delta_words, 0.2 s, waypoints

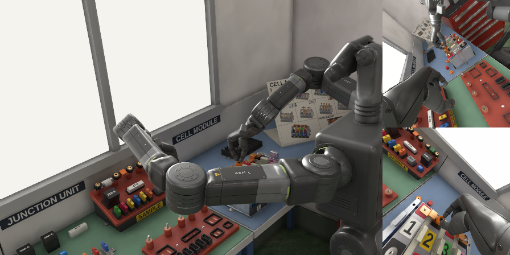R 115 729 1302, 0 100 -1, -75 1 66, 0, tips 15 36 124, 16 58 125, 6 44 75, -10 41 66, -22 39 59. L -131 669 1124, 0 100 0, -71 0 -70, 24, tips 15 -19 124, 15 -74 126, 6 -43 74, -10 -40 66, -22 -39 59. Base. Camera 1724, -3 41 91, 100 8 0

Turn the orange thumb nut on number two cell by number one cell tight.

R right 0 ccw 26 open 1t500499500i500500500m500500500r500500500l500500500 L right 0 open 1t500501500i500500500m500500500r500500500l500500500 B500500500
